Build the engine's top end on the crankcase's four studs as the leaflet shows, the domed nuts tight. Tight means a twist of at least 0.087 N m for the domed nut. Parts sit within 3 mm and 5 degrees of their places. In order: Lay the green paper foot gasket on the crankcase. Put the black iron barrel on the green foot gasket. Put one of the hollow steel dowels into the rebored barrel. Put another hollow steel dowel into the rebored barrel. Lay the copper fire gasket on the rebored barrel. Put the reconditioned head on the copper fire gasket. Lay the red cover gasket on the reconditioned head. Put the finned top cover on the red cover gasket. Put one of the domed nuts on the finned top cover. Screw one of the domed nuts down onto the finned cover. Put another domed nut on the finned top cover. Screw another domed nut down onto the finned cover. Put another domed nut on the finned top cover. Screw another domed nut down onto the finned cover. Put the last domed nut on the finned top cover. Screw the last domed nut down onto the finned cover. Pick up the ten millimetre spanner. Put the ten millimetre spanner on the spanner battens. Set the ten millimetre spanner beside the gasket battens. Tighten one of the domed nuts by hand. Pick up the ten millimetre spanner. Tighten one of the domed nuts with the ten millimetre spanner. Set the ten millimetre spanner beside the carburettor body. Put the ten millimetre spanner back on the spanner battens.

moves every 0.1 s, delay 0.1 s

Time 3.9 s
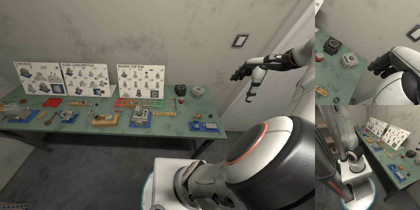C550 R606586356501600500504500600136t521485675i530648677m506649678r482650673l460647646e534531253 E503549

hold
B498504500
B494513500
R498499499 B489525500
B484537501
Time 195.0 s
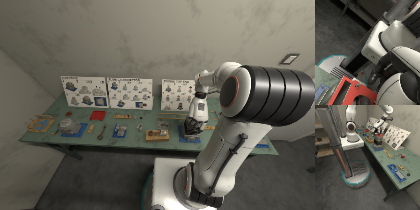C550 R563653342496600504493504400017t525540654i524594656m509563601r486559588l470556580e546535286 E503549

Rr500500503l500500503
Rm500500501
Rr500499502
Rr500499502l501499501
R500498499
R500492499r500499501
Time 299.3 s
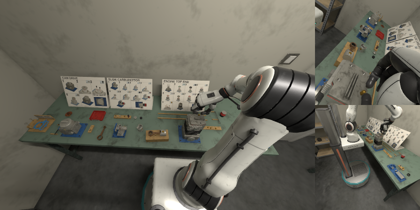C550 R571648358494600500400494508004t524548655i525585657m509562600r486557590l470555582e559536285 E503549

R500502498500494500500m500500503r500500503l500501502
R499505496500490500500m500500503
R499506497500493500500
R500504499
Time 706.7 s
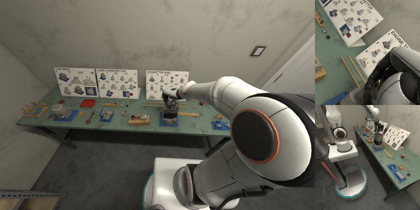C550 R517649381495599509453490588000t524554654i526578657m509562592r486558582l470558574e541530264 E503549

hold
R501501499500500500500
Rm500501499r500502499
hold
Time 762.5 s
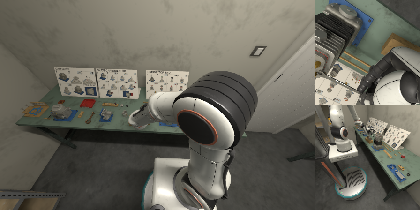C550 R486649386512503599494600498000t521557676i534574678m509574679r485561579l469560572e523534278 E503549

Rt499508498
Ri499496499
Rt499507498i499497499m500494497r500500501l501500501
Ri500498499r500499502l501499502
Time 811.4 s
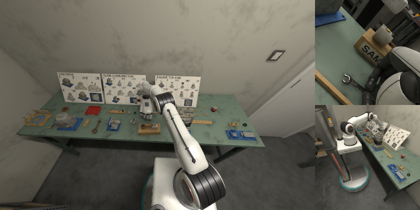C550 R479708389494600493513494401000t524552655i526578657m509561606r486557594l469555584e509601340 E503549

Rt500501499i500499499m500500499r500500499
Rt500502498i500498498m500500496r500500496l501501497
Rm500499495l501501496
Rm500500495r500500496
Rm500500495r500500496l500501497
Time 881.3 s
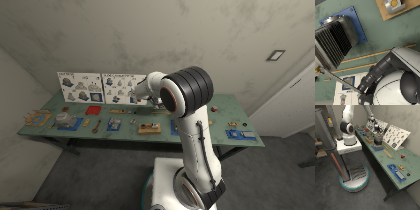C550 R523648393584516551484599495000t520555676i534575679m509577677r486560580l469559573e517543297 E503549

hold
Rt502505499i499496499
Ri499497499m500499500r500500501l501499501
Rr500499502l501499502
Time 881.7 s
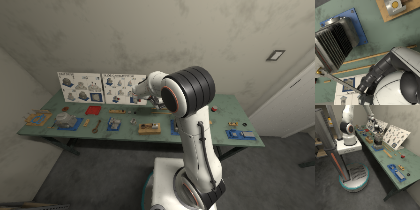C550 R524648392584517551484598494000t520554676i534574679m509577677r486560580l469559573e517542297 E503549

R501500498t501505499
R502500498i499496498m500498499r500499502
R503500497
R503500497
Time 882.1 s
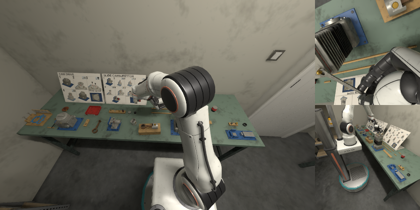C550 R524649392584517551484598494001t520554677i534575678m509578678r486559583l470558575e517542297 E503549

R503500497
R503500497
R503499498
hold
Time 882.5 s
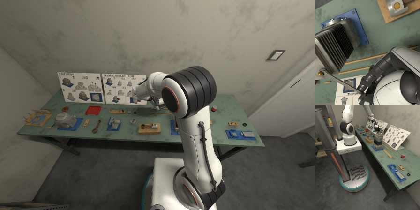C550 R525649391584517551484598494001t520554677i534574678m509578678r486559583l470558575e518542296 E503549

hold
hold
R502499499500501500500
R503499499500502500500t502505499l500500501
R504499500500503500500
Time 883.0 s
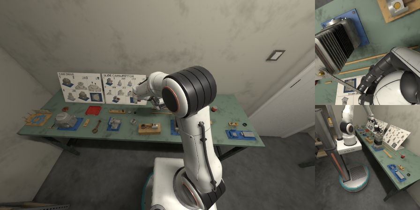C550 R525649391585517550484598494001t520554677i534574678m509578678r486559583l470558575e518542296 E503549

R505499502500505500500
R506500504500507500500
R507500505500509500500
R509499505501510500500
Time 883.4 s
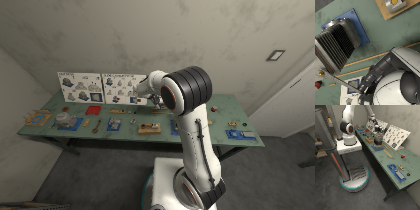C550 R527649392589517543483598495000t521554677i534574678m509578678r486559584l469558576e517544299 E503549

R511499506501511500500t502506498
R511499506500511500500
R509499506500511500500t500501499i500499500
R510499506500511500500t500501500
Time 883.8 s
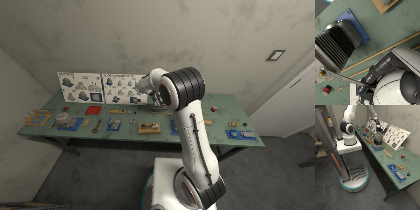C550 R531649394594518528482598498000t522559675i533572677m509576677r486559584l469558576e516548305 E503549

R511499505500511500500m500499500
R511499504501511500500t500503500i499498500r499501499l500500499
R511499503501511499500t500503499m500498500r499501498l500500498
R511499503500511499500t501504499i499497499l500501498
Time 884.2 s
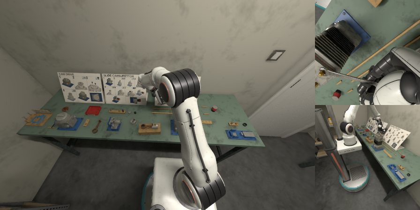C550 R535649396598518511482598502000t521559676i534573678m509575677r486559583l469558576e516552312 E503549

R512500503500511500500t501501500i500499499m500499500l501500499
R511499502500511500500r500500502l501499501
R510499501500510500500r500499503l501499502
R509499501500508500500l501499503
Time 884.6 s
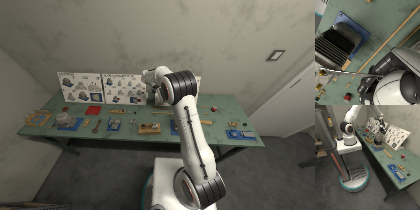C550 R540649396598517494483598504000t521558676i534573678m509575677r485560583l470558575e517557318 E503549

R508499501501507499500r501499502l500500502
R506499500501505499500l500500501
R504499500500503500500
Rr499500500
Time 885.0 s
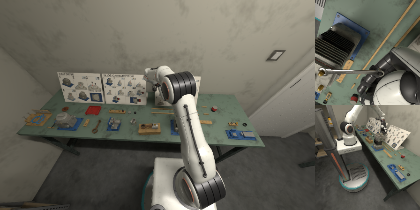C550 R542649396597517485484598506000t521559676i534573678m509575677r486558585l469557577e519560321 E503549

hold
hold
R499499498500498500500m500501500r500500501
R496499498500495500500t500497500i500503500m500504500r500500502l501499502
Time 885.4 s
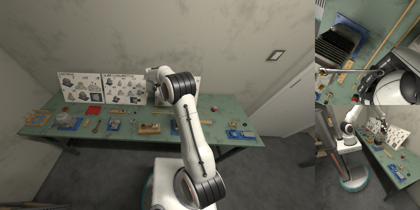C550 R543649396597517485484598506000t521559676i534573678m509575677r486558585l469557577e519561322 E503549

R493500497500492500500t500489501i501511501m500511501r500499506
R491500496500489500500t500484501i502515501m500515501r500499507l500501504
R489499495500487500500t500486500i500515500r500499506l500500504
R488499495500485500500i499509500r500500503l500500502
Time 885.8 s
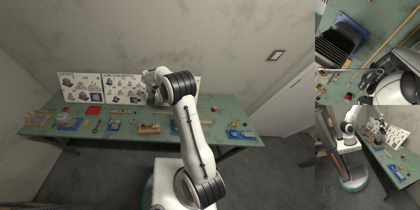C550 R539649396599517498484599504018t521547677i535585678m509587678r486557592l469557581e517558318 E503549

R487500494500484500500l500499502
R488500493500484501500l501499502
R488500492500485501500
R488499492499485500500
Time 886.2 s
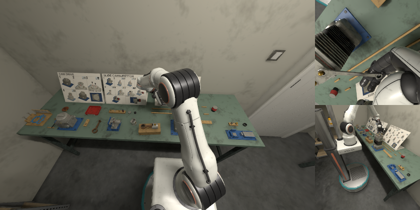C550 R533650395596516521483599500028t521542676i534591678m509591678r486557594l469556584e516552311 E503549

R489500491499484500500
R490500491500485501500
R492499491500487501500
R493499492500489500500
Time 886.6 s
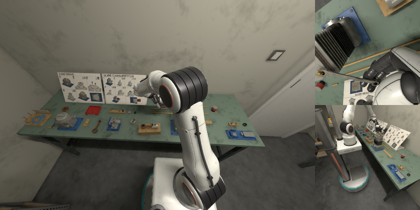C550 R528650393589516542484599496028t521542676i534591678m509591678r486557594l470556584e516546302 E503549

R495500494500492500500
R497500495499494500500
Rm500500499
hold
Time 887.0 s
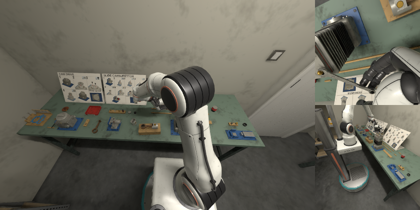C550 R525650392584516553486599493028t521542676i534591678m509591678r486557594l470556584e517543297 E503549

hold
R501499499
Rt500502501i500497500m500498501
R500499498501499501500t500504501i500494500m500496501
Rt500504500m500495500
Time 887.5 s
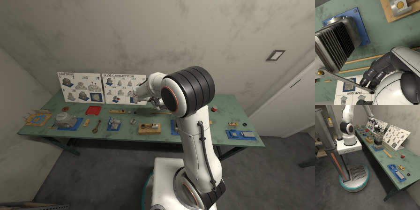C550 R525650392584516552486599493028t521542676i534591678m509591678r486557594l470556584e517542297 E503549

R500498498500499501500i500498499m500498499
R500498498500498501500t500507498i500497499m500496498r500500498l500500499
R500498498501498500500t501508498i499497499r500500496l501500496
R499498497501498500500m500496499r500500496l501501496
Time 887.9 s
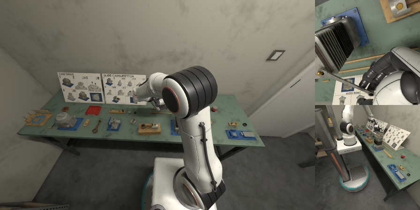C550 R524650391582517554484599493019t521547676i534585677m509587678r486557593l470556584e518542296 E503549

R499498497500498501500r500500496l501501496
R499498497500497501500m500499500r500500496l501501497
R500498498501498501500r500501496l501501497
R500498498501498501500i500499500m500499500r500501496l500501497
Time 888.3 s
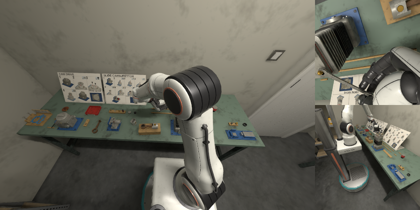C550 R523649391580517557484599493009t522553675i533582677m509584677r486557588l470557579e519541294 E503549

R500499498t499494502i501503501m500501501r500500507l500499507
R500499498500499500500i501503501m500502501
R500499499500499500500m500501501
Rl500499502
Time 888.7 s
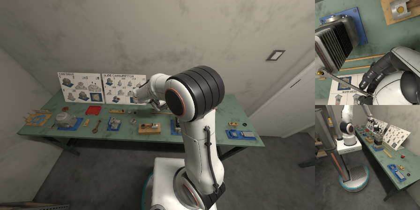C550 R523649390579517559484598494014t521549676i533584678m509585678r486557592l470556583e519540293 E503549

hold
hold
Rt500505500i500495500m500494500
hold
Rt500505500i500495500m500494500
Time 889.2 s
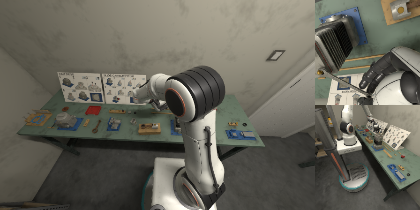C550 R523649390579517559484598494015t521548677i534584678m509584678r486557594l470555585e519540292 E503549

Rt500505500i500495500m500494499
Rt500505500i500495500m500494499
Rt500500499i500494500m500499500
Rt500503499i500499500m500498499
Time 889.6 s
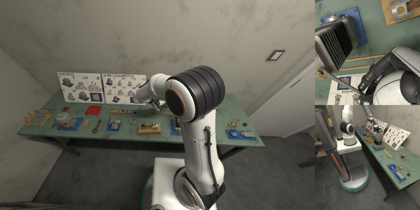C550 R523649390579517559484598494003t521554677i534577678m509578679r486557594l470555585e519540292 E503549

Rt500506498i499499499m500496498r500500497l501501497
Rt501508498r500500496l501501496
Rt501508498i499498499m500495498r500500496
Rr500500496l501501496
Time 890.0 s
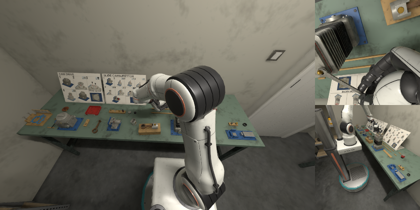C550 R523649390579517559484598494001t521555677i533576678m509578679r486557591l470556583e519540292 E503549

Rr500500496
Rt500506498r500500496l501501497
Rt500505498i500498499r500501496l500501497
Rt500504499i500499499l500501497
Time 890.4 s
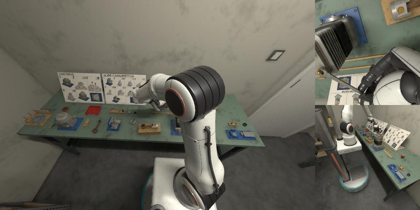C550 R523649390579517559484598494000t522555676i533576678m510578679r486557587l470557578e519540292 E503549

hold
Ri500499500m499496498r499502499l500500499
hold
hold
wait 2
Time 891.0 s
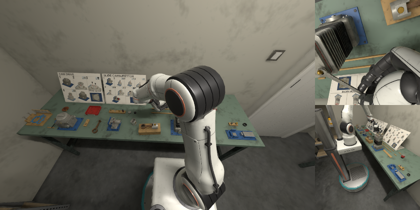C550 R523649390579517559484598494001t521554677i533576678m509577679r486559584l469558576e519540292 E503549

R502499500500501500500
R503499500500503500500
R504500501500504500500t500506499
R505500501501504500500
R505500502501504501500t501506498r500500499
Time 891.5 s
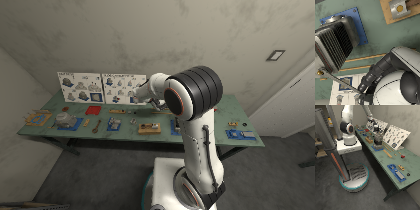C550 R524649391581517557484598494001t521554677i533576678m509577678r486559584l469558576e519541294 E503549

R505499502500504501500t501505499
R505500501500504500500
R505500501500504500500
R504499501500504500500
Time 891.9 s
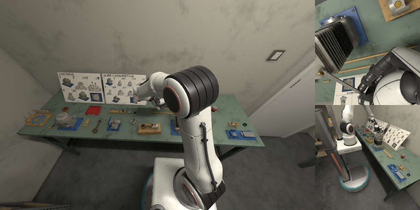C550 R525649392584517552483598496001t521555677i534576678m509578679r486559583l469558575e518542296 E503549

Rt501506498m500495498
R503499500500501500500m500494497r500501499
Rt502507497r500501498l500501499
Rl500501498
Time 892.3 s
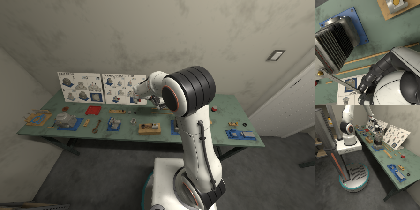C550 R526649392586517548483598496000t521555677i534576678m509578678r486559583l469558575e518543298 E503549

R502500499
hold
hold
R501499497500499500500
R499499496500497500500
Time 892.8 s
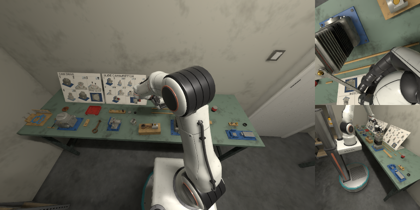C550 R526649392586517548483598496000t521555676i534576678m509577678r486560581l469559574e518543298 E503549

R498499497501496500500
R497499497501496500500
R495498500t501506499m499495498
R494497504t500504499m499496498l501500501
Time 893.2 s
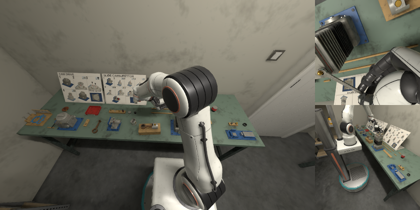C550 R525649392584516553484599496000t522555676i534576678m509577678r486560581l469559574e518542296 E503549

R494495508500501501500m500499500r500499502l501499502
R496493509500503501500r500499503l501499503
R498492511500505501500t500503499
R501492513501507501500r500500501l500500501
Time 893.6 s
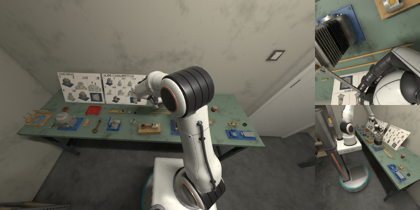C550 R522647395584517551483598496000t522557676i534576678m509575677r486559583l470558575e517543298 E503549

R509492513501510501500t499504499r500500499l500500499
R516494511501512501500i499497499
R522497509501512500500
R525499507500512499500t499506498
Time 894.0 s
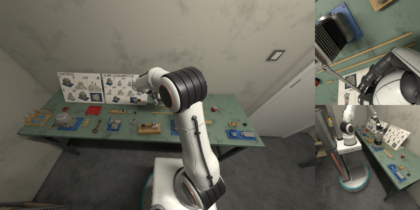C550 R525645400590518539480598499000t523555676i534577678m509576678r486559583l470558575e516546303 E503549

R526499507500512500500r499501499
R526499507501512500500l500501499
R526499506500512500500
R526499506500511500500
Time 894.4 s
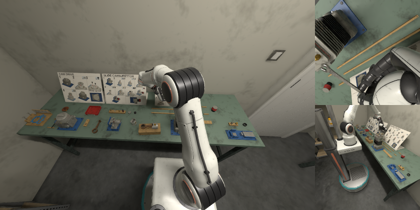C550 R536645402596518521481598503000t523556676i533577678m509577678r485560582l469558575e518550310 E503549

R527499506500511500500m499496498r500501499
R526500506500512500500l501500499
R524500505500512499500r500501498
R521501502500511499500
